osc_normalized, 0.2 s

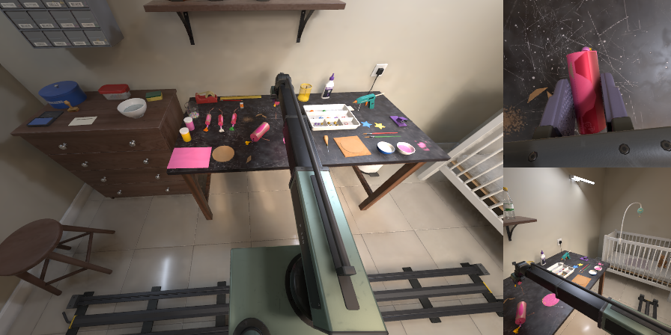R 1014 -39 113, 54 0 -84, -1 -100 0, 29. Base. Camera 30 166 671, 62 -3 -78, -5 -100 0

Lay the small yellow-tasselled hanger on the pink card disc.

[-0.001, 0.000, -0.006, 0.000, 0.012, 0.000, 0.42, 0.000, 0.000, 0.000]
